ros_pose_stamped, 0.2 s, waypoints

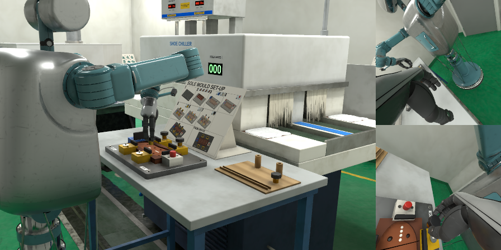R 386 -94 116, 0 0 -100, -82 -58 0, 23, tips 15 27 124, 25 66 125, 6 65 125. L 419 423 152, 0 0 -100, 43 90 0, 64, tips 15 -7 124, 21 -87 126, 4 -86 125. Base. Camera -454 -997 442, 74 64 -23, 66 -75 1
right_pose: {position: {x: 0.3859, y: -0.0945, z: 0.1160}, orientation: {x: 0.888, y: -0.460, z: -0.001, w: 0.000}}
right_gripper: {position: 0.0232}
right_thumb: {thumb_x: 0.0153, thumb_y: 0.0275, thumb_z: 0.1241}
right_index: {index_x: 0.0246, index_y: 0.0660, index_z: 0.1251}
right_middle: {middle_x: 0.0062, middle_y: 0.0654, middle_z: 0.1248}
left_pose: {position: {x: 0.4189, y: 0.4226, z: 0.1520}, orientation: {x: -0.221, y: -0.975, z: -0.001, w: 0.002}}
left_gripper: {position: 0.0644}
left_thumb: {thumb_x: 0.0150, thumb_y: -0.0069, thumb_z: 0.1244}
left_index: {index_x: 0.0211, index_y: -0.0866, index_z: 0.1257}
left_middle: {middle_x: 0.0039, middle_y: -0.0861, middle_z: 0.1252}
base: {forward: 0.0000, left: 0.0000, turn_left: 0.000}

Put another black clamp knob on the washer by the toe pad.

right_pose: {position: {x: 0.3675, y: -0.0682, z: 0.1129}, orientation: {x: 0.918, y: -0.396, z: -0.002, w: 0.000}}
right_gripper: {position: 0.0086}
right_thumb: {thumb_x: 0.0171, thumb_y: 0.0456, thumb_z: 0.1187}
right_index: {index_x: 0.0229, index_y: 0.0556, index_z: 0.1222}
right_middle: {middle_x: 0.0057, middle_y: 0.0568, middle_z: 0.1218}
left_pose: {position: {x: 0.4188, y: 0.4228, z: 0.1523}, orientation: {x: -0.220, y: -0.975, z: -0.001, w: 0.002}}
left_gripper: {position: 0.0646}
left_index: {index_x: 0.0212, index_y: -0.0870, index_z: 0.1258}
left_middle: {middle_x: 0.0039, middle_y: -0.0857, middle_z: 0.1253}
